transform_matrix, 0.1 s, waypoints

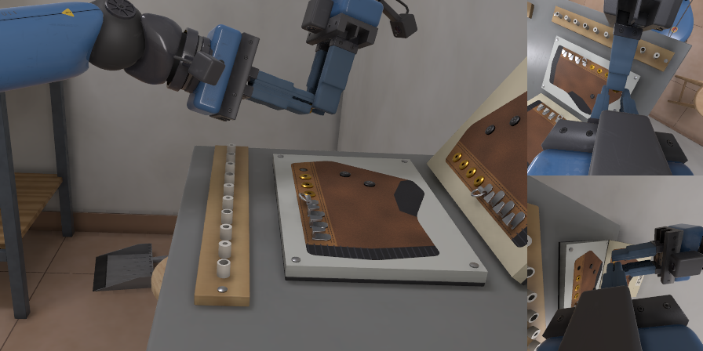R 568 -51 77, 94 -5 -33, 33 34 88, 2. L 596 -48 75, -33 -33 -88, -6 94 -33, 23. Base. Camera 350 -703 266, 25 89 -38, 97 -24 5
right matrix: -0.064 0.331 0.941 0.568 0.940 0.336 -0.055 -0.051 -0.334 0.882 -0.333 0.077; gripper: 0.002
left matrix: -0.942 -0.057 -0.330 0.596 0.059 0.942 -0.331 -0.048 0.330 -0.331 -0.884 0.075; gripper: 0.023
base: 0.000 0.000 0.000

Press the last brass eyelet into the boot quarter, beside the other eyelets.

right matrix: -0.055 0.334 0.941 0.568 0.942 0.331 -0.062 -0.051 -0.332 0.883 -0.332 0.077; gripper: 0.000
left matrix: -0.942 -0.057 -0.330 0.596 0.059 0.942 -0.331 -0.048 0.329 -0.331 -0.884 0.076; gripper: 0.000
base: 0.000 0.000 0.001
